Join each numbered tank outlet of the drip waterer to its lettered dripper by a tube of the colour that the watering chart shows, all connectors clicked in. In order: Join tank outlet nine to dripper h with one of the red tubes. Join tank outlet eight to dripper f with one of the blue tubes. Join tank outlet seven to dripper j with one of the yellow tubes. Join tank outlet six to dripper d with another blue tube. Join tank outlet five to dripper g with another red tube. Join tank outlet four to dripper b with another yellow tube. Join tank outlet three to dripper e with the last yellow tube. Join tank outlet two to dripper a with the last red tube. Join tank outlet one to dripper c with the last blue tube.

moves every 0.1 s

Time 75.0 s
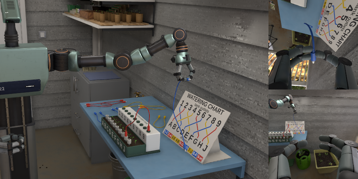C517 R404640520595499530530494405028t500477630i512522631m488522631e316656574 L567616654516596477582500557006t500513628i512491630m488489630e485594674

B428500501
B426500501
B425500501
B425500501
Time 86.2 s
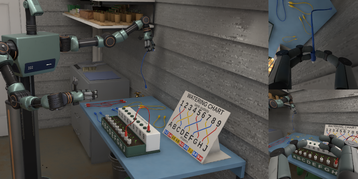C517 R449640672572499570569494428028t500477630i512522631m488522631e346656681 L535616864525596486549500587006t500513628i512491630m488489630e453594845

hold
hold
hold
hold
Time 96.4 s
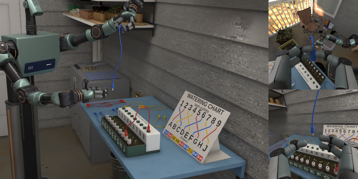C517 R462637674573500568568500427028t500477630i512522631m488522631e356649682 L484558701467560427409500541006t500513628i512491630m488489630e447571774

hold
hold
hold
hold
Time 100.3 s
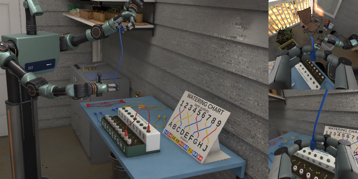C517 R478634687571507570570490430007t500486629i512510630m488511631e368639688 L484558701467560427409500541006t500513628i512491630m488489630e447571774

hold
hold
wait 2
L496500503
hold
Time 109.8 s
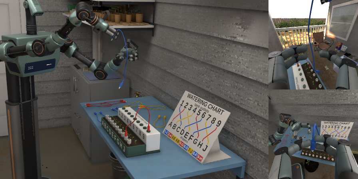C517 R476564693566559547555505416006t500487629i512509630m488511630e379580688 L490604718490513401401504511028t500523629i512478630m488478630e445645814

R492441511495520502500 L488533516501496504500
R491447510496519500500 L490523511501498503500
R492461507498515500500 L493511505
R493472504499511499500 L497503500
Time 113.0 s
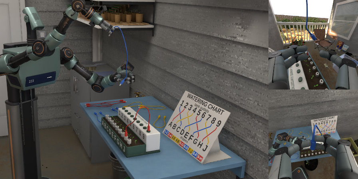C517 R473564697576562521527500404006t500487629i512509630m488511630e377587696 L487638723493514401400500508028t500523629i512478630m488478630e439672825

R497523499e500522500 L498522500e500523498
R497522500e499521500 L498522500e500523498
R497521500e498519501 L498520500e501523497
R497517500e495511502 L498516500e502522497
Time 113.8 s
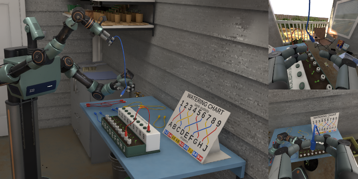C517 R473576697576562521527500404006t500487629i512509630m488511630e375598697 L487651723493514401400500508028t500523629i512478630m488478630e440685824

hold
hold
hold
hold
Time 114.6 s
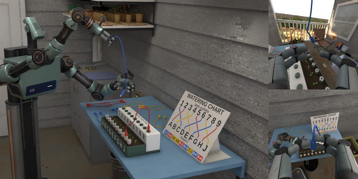C517 R473576697576562521527500404006t500487629i512509630m488511630e376598697 L487650721492512401401493507028t500523629i512478630m488478630e440686822

L501497479496498523500
L501497472495498526500
L500497467495498525500
L499498468497498517500
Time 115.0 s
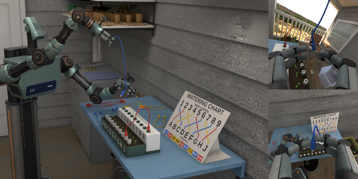C517 R473576697576562521527500404006t500487629i512509630m488511630e376598697 L488650710492503400409459506028t500523629i512478630m488478630e438689810

L498498474499499507500
L497499482
L497499488
L498499493
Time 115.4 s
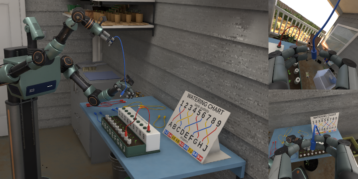C517 R473576697576562521527500404006t500487629i512509630m488511630e376598697 L487649702493502400412454505028t500523629i512478630m488478630e437689801

hold
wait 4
L499499500
hold
L499499500
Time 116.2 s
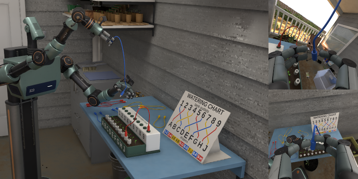C517 R473576697576562522527500404006t500487629i512509630m488511630e376598697 L488650701493502400411454505028t500523629i512478630m488478630e437689800

hold
hold
L497499501498499499500t500495500i500504500m500505500
L497498502496498498500
L497499502496499499500i500504500
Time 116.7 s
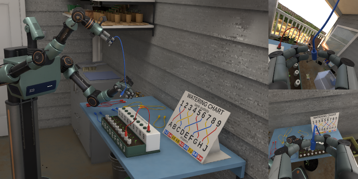C517 R473576697576562522527500404006t500487629i512509630m488511630e376598697 L487649702495499400411455505020t500519629i512481630m488482630e436690801

Lt500497500i500504500m500505500
Li500504500
Lt500497500i500504501m500505501
Lt500497500i500504501m500505501
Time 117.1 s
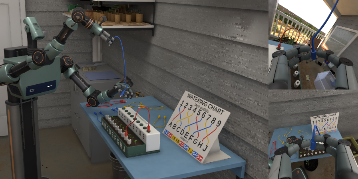C517 R473576697576562522527500404006t500487629i512509630m488511630e376598697 L487649702494498400411455506013t500516630i512485631m488487631e435691801

R498501499 Lt500496500i500505500m500505500
R500508495501498500500 Lt500499500i500505500m500503500
R502518488502495500500 Lt500501499i500505499m500500499
R505532480504491499500 Lt500495497i500503498m500505497
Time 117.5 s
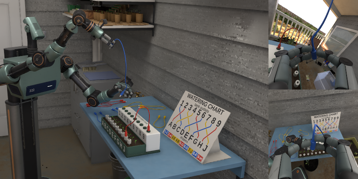C517 R474581694574561526532502405006t500487629i512509630m488511630e376601695 L487649702494498400411455506010t500516630i512490631m488489631e435691801

R507543474505489498500 L499500498501499499500t500489494i500506496m500509495
R507551470506488497500 L503504494502496498500t500485491i500510493m500513493
R505555470507488496500 L508510489504492497500
R503558469507490494500 L514517484506488496500
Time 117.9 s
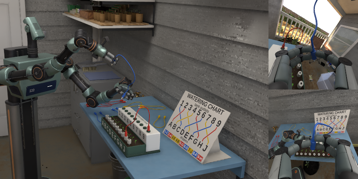C517 R477602683571555543547508412006t500487629i512509630m488511630e378616685 L490653699502502400409458498006t500513629i512490630m488490630e434691799

R501558469507492492500 L519522480508484494500
R500558469507494491500 L523524479509481493500
R499558469507496490500 L524524479510479492500
R498557468507499490500 L523522479510479491500
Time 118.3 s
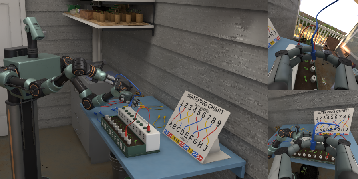C517 R478626670574541553555509417006t500487629i512509630m488511630e376637677 L501663690528513405410469469006t500513629i512490630m488490630e429693790

R496556468506502489500 L520519480510480491500
R493558468506504489500 L515516484511481490500
R492557470505506489500 L511513488511482489500
R491556472503508489500 L508509492511483488500
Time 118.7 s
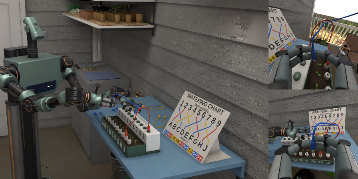C517 R476650656583525551550508414006t500487629i512509630m488511630e368658673 L508670684554520418418488444006t500513629i512490630m488490630e421694778

R492556475502510488500 L508507494511484487500
R494558479500512487500 L514508488510486488500
R499555485499514487500 L520510479508490490500
R505549492497515487500 L523510476505495494500
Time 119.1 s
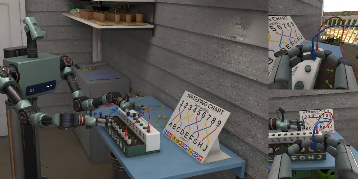C517 R475673648593509535535499406006t500487629i512509630m488511630e359677676 L514674677569519431428509431006t500513629i512490630m488490631e417691769

R509540498496515489500 L521510480502498498500
R508528501496513492500 L517507487
R504519502496510495500 L511505492
R501510501 L505502497
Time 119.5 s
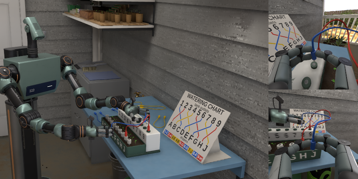C517 R478684647598501519519491402006t500487629i512509630m488511630e356686683 L521677671570519431429509430006t500513629i512490630m488490631e422683765

R500502501499502499500
hold
hold
L499498501
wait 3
R499498501
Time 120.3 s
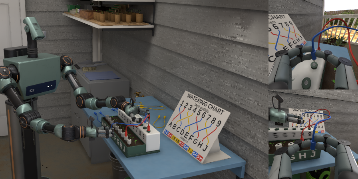C517 R478684647598501518518490402006t500487629i512509630m488511631e356686684 L521678671570519431429509430006t500513629i512490630m488490631e422683764

R501497501
hold
hold
hold
L499503501500500497500
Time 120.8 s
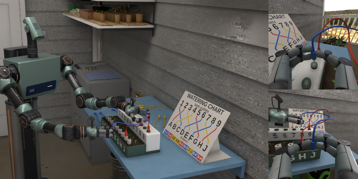C517 R479684647598501518518490402006t500487629i512509630m488511631e357686684 L521678671570519431429509430006t500513629i512490630m488490631e422683764

L499506501501500495500
L499509501501500496500
L499507500
L499508501
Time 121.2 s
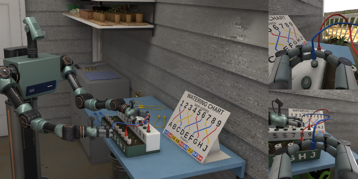C517 R479684647598501518518490402006t500487629i512509630m488511631e357686684 L521681671571517431430513430006t500513629i512490630m488490631e422684765

L499507501
L499506501
L499506501500500501500
L500509501
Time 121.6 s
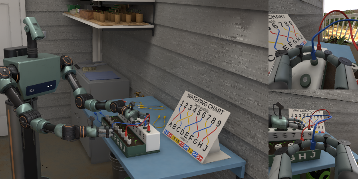C517 R479684647598501518518490402006t500487629i512509630m488511630e357686684 L521683671571516431430513430006t500513629i512490629m488490631e422684765

L500511501501500502500
L500512501
L500514501
L500515500502500502500
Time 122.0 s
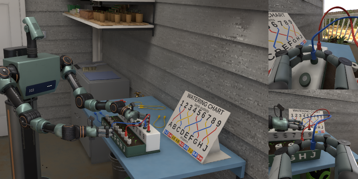C517 R478684647598500518518490402006t500487629i512509630m488511631e357685684 L521684671571517431430513430006t500513628i512490629m488490631e422684765

L500516500503500503500
L499517501501500501500
L499513501498500498500
L499509501499500499500
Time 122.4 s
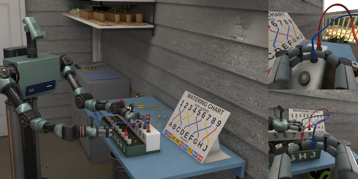C517 R478684647598500518518490402006t500487629i512509630m488511630e357685684 L521685671571515431430513430006t500513628i512490629m488490631e422684765

L500505501501500502500
L500504501502500502500
hold
hold
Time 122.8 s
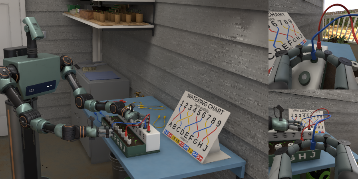C517 R479684647598501518518490402006t500487629i512509630m488511630e357685684 L521685671571517432430513430006t500513628i512490629m488490631e422684765

hold
L499502501t500489493i500508496m500511494
R499499502500499500500 L499500501t500497498i500500499m500502497
R494499509501496500500 L496499504t500506500i500491501m500492499
R488498517502493499500 L492498508t500510501i500489501m500489500
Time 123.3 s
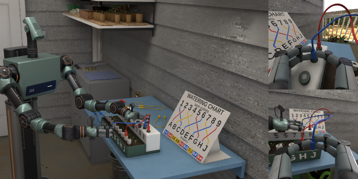C517 R478684648598500520520491403006t500487629i512509630m488511630e356686684 L521685672571517432430513430010t500515629i512488629m488488630e421685766

R481498529501489500500 L487496513t500510502i500489502m500489501
R478497539500486501500 L483494516t500506501i500494501m500494501
R481498550498483503500 L479495524t500502500i500498500
R492499554496483504500 L477495531
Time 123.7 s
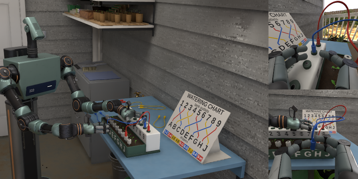C517 R471684663593502538538492408006t500487629i512509630m488511630e353692688 L514684678571517432430513430028t500524630i512478631m488478631e415693770

R511501549496486503500 L477496539t500499500
R528503540498491502500 L476497545
R533504529 L475497550
R528504522 L473496551
